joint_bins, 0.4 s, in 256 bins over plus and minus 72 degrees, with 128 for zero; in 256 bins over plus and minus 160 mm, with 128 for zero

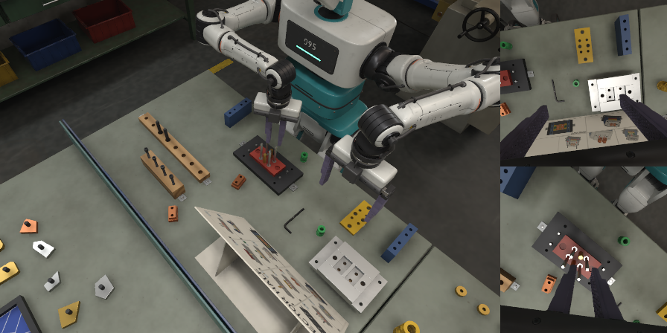R joints 100 0 -87 92 100 -92 61, 363 83 146, 0 1 -100, -52 86 0, 26. L joints -24 128 31 92 124 -90 20, 435 393 261, 0 0 -100, 0 100 0, 128. Torso joints 361. Base. Camera 893 542 983, -39 -42 -82, -74 67 1

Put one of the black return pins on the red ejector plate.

127 152 128 135 128 125 94 68 128 128 128 128 128 128 128 255 128 128 128 128
